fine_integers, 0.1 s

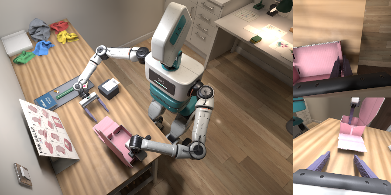R 467 -267 27, -1 83 -56, 100 1 1, 97. L 502 127 26, 1 -9 -100, -1 100 -9, 9. Base. Camera 701 454 1157, -41 -43 -81, -70 72 -3
46708,-26676,2704,-16251,-16472,-8629,9696,50245,12709,2584,-220,31340,-1358,891,0,0,0

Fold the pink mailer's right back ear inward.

43327,-27035,2289,-16257,-16561,-8423,9696,50180,12840,2378,-342,31341,-2080,59,0,-4,-3
